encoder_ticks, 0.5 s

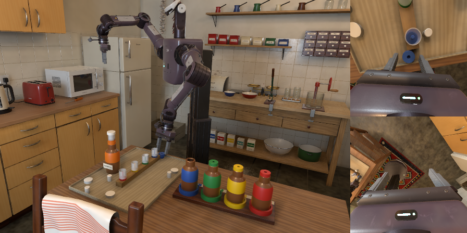R joints -26 142 29 93 -79 45 123, 488 -338 494, 0 0 -100, 0 -100 0, 110. L joints 57 74 -124 126 -19 -53 -40, 243 282 52, 23 11 -97, 45 -89 0, 57. Torso joints 846. Base. Camera 613 1503 646, -33 -90 -29, -94 33 3
1756,3667,2383,3101,1153,2561,3447,110,2699,2885,640,3476,1827,1450,1589,57,846,0,0,2048

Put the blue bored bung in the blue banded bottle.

1757,3667,2383,3102,1153,2561,3447,110,2681,2855,635,3440,1857,1457,1581,29,846,0,0,2048
